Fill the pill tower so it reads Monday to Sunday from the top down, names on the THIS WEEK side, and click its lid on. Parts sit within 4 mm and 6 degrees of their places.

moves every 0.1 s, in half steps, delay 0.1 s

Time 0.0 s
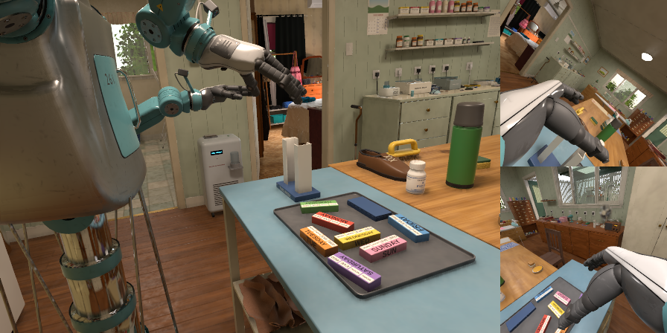C518 R508510396556571542561500421096t515488623i521606624m504606625e492444340 L493518492594508466466506406096t515512623i521394624m504394625e372541483

hold
R500494500e502506494 L500494500
R500480500e505510485 L500480500e500482500
R500464500e504506480 L500462500e500466500
R500452500e502496480 L498452499e501458503
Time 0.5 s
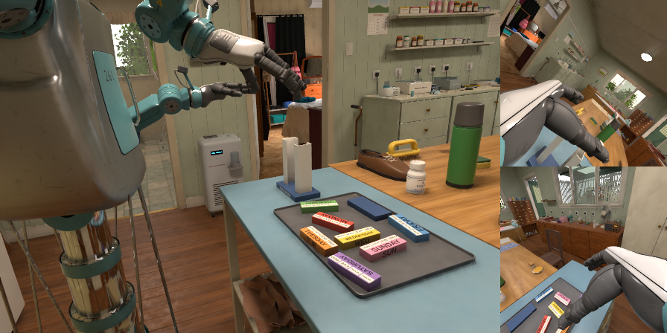C518 R508507396556572542561500421096t515488623i521606624m504606625e492445338 L494515492594508466466506406096t515512623i521394624m504394625e372540483

R498450499e500490481 L500450500e503458505
R500454500e501488485 L500454500e503458503
R502462501e501490490 L500462500e499458497
R500476500e502500492 L500476500e496462492
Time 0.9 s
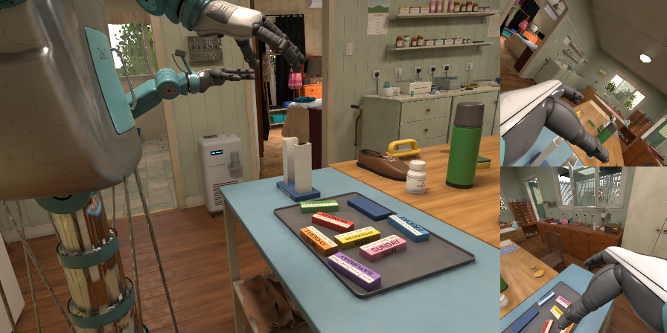C518 R508496396556572542561500420096t515488623i521606624m504606625e492443334 L493504492594508466466506406096t515512623i521394624m504394625e373531484

Re502512494
Re501512496 Le500496500
R502500501
hold
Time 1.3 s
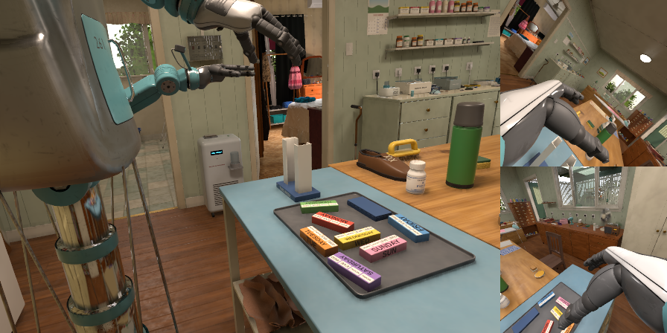C518 R508494395555572542561500421096t515488623i521606624m504606625e492444333 L493502492594508466466505406096t515512623i521394624m504394625e372526483

L500500500
B500500499
B501501494
B502502485
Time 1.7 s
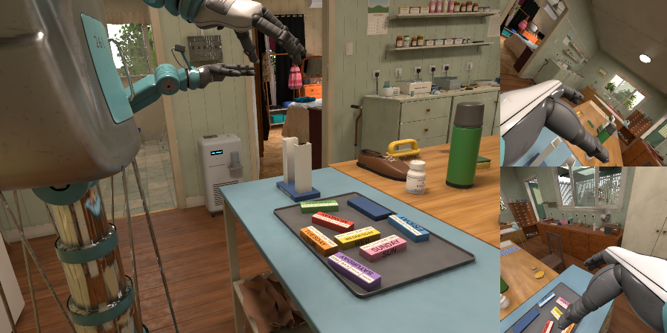C518 R508494395556571542560500420096t515488623i521606624m504606625e492444333 L494502491594508466465506406096t515512623i521394624m504394625e372526483

B502503476
R500500500 B503504467
B504506458
B505507451
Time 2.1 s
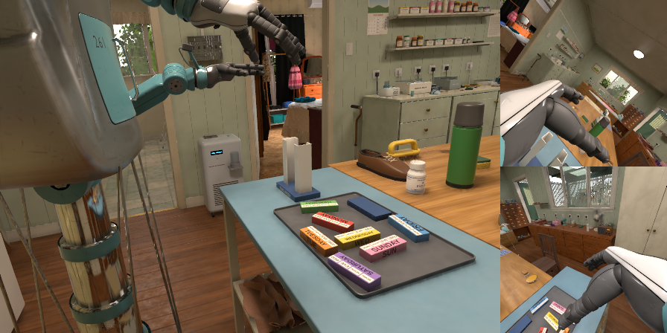C518 R508494388559571537554500416096t515488623i521606624m504606625e488444328 L501502485590508458458506410096t515512623i521394624m504394625e379526486

B506507444
B507508438
B508509433
B508509428
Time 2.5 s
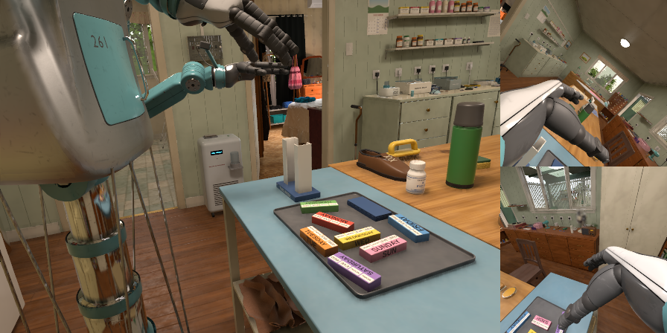C518 R504494373565571526537500407096t515488623i521606624m504606625e474444318 L516502469581508443442506419096t515512623i521394624m504394625e394526492

B508509425
B508510423
B509510421
B509510421
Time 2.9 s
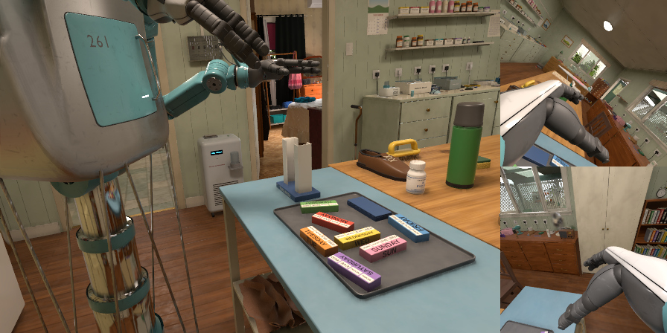C518 R496494354569571510515500401096t515488623i521606624m504606625e454444308 L529502445566508425425506435096t515512623i521394624m504394625e416526496

B509510422
B508510425
B508509428
B507509432
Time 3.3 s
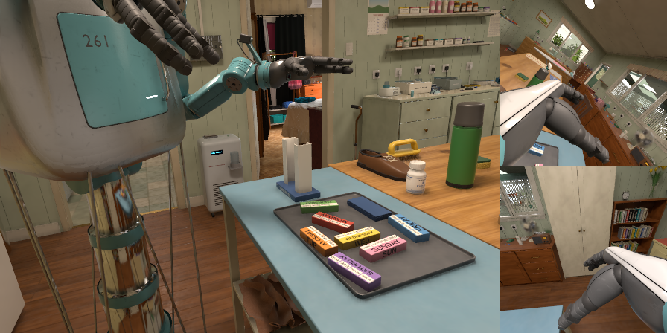C518 R483494338570571493491500400096t515488623i521606624m504606625e432444303 L538502418546508411411506454096t515512623i521394624m504394625e440526495

B507508437
B506507443
B505506450
B504506458
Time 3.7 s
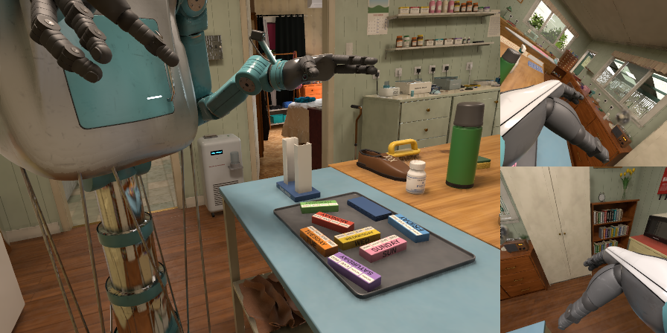C518 R470494327567571480472500404096t515488623i521606624m504606625e412444303 L539502396528508404404506472096t515512623i521394624m504394625e459526489

B504505466
B503504475
B502502484
B501501493
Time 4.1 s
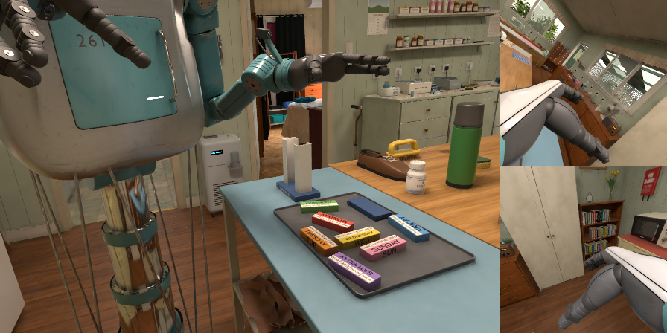C518 R463494323565571474463500407096t515488623i521606624m504606625e402444304 L539502385519508402402506482096t515512623i521394624m504394625e469526485

hold
hold
hold
hold
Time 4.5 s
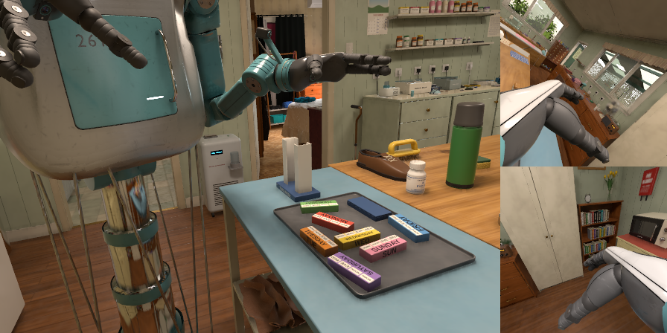C518 R463494323565571473462500407096t515488623i521606624m504606625e401444305 L538502384518508402402506482096t515512623i521394624m504394625e470526484

hold
L504498499507500498500t500496501i500504501m500504500
L510498501515500494500t500490501i500510501m500510500
L519496500528500490500t500489501i500513501m500512500
L527494500540500486500t500487500i500512500m500512500
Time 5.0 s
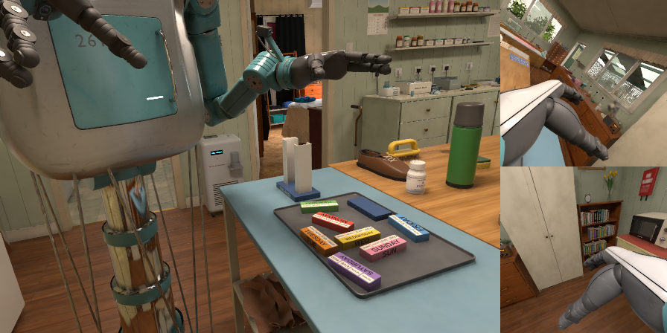C518 R463494323565571473462500407096t515488623i521606624m504606625e401444305 L539502384518512403402508483093t515507624i521400626m504398625e473525485

L535494503554504482500t500488500i500511500m500512500
L541494505561506482500t500488500i500511500m500512500e636444521
L544500508564510483500t500487500i500511500m500512500
L541508511566512484500t500496500i500501500m500501500
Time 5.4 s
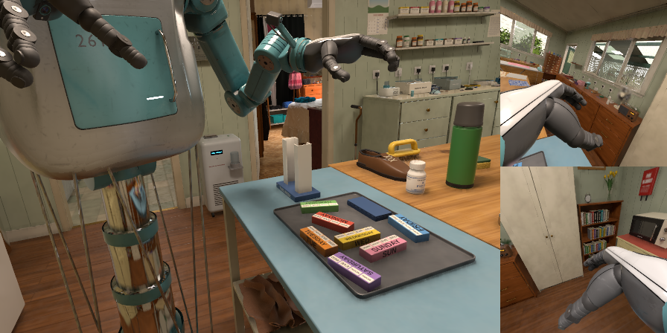C518 R463494323565571473462500407096t515488623i521606624m504606625e401444305 L547502385520545413404525491062t515492624i521416626m504414625e496518489

L539516515566518486500t501486498i500508499m500504499
L537524516563522489500t500499500i500504500m500504500
L536538520561526493500t500496500i500504500m500503500
L533552521559532494500t500486497i500511498m500507499
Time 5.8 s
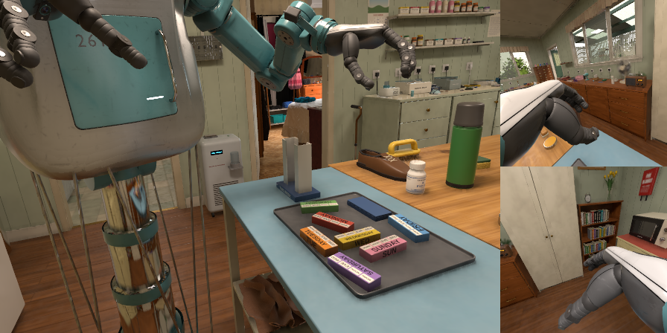C518 R463494323565571473462500407096t515488623i521606624m504606625e401444305 L556508390517582445408533522043t516481624i521424625m504422625e521497492

L529570522556538497500t500501500i500499500m500501500
L522586522551542500500
L518600521542544501500i500494501
L515610518535544503500
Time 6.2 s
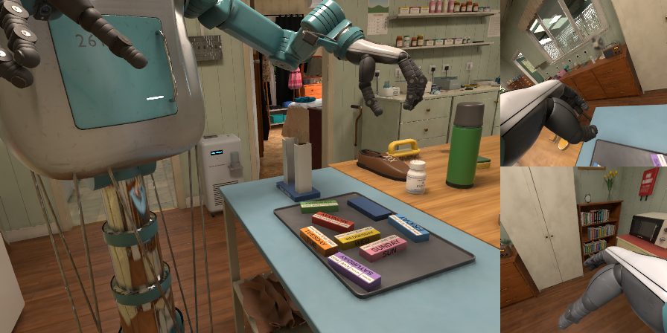C518 R463494323565571473462500407096t515488623i521606624m504606625e401444305 L561522395508596475419521554039t516479624i521426625m504424625e526489493

L510616516527540502500
L506616513518536502500
L503618509512532502500
L503616505510528501500
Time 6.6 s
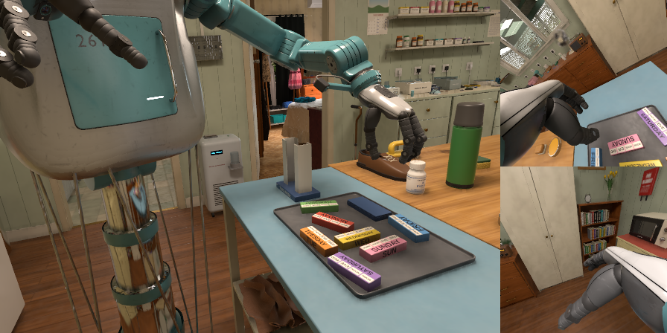C518 R463494323565571473462500407096t515488623i521606624m504606625e401444305 L563547399502600494439506579044t515482624i521424625m504423625e527491491

L501618504506524500500
L501616504504520501500
L501604504502516501500
L501586503503510499500
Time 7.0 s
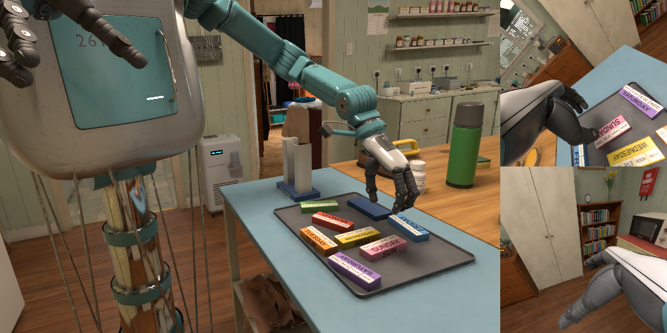C518 R463494323565571473462500407096t515488623i521606624m504606625e401444305 L563573400500600499454501589044t515482624i521424625m504423625e525498483

L501562503
L500538500500502500500
L500516500
L500504500
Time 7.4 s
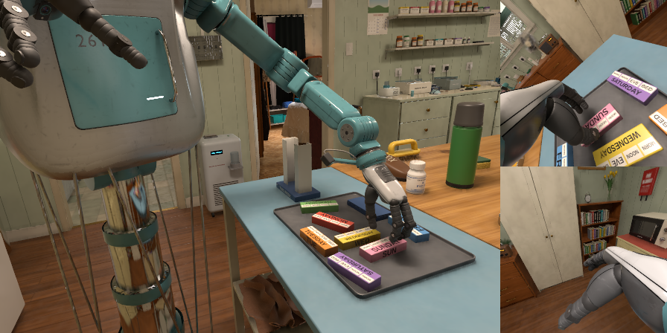C518 R463494323565571473462500407096t515488623i521606624m504606625e401444305 L564587401500600500459500591044t515482624i521424625m504423625e523503477

hold
hold
L497512501504500501500
L496524501506500502500
L498530499
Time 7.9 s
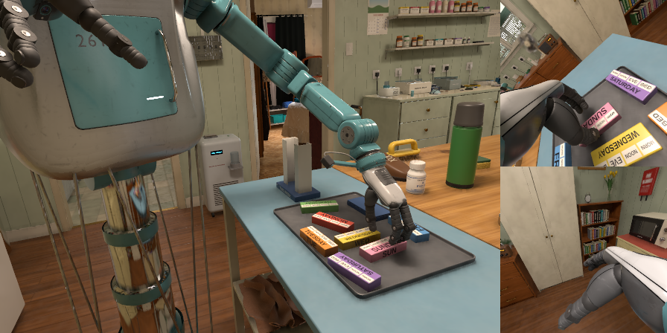C518 R463494323565571473462500407096t515488623i521606624m504606625e401444305 L563588401500600501459499591044t515482624i521424625m504423625e523504476

L500530500t500497500i500503500m500502500
L500524500t500492500i500509500m500508500
L500514500t500489500i500511500m500512500
L500506500t500497500i500502500m500501500
